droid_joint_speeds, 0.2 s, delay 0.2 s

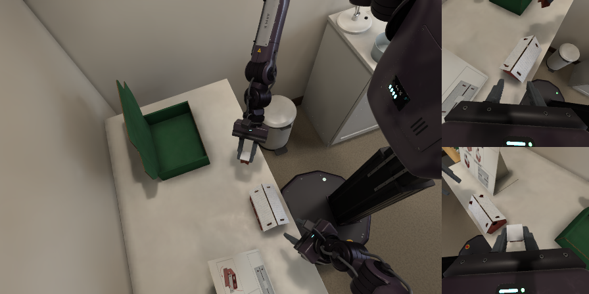R joints 70 63 -122 111 -6 -5 -121, 414 -135 175, 33 58 -74, 87 -49 1, 32. L joints 60 65 -122 121 -1 -22 -125, 324 125 153, 33 -48 -81, -83 -56 0, 49. Torso joints 937. Base. Camera 494 212 994, -1 -44 -90, -98 19 -9

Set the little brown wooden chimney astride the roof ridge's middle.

[0.03, -0.57, 0.04, -0.21, -0.25, 0.22, -0.18, 0.76, 0.00, 0.00, 0.00, 0.00, 0.01, 0.00, 0.00, 0.56, 0.002, 0.000, 0.000, 0.00]
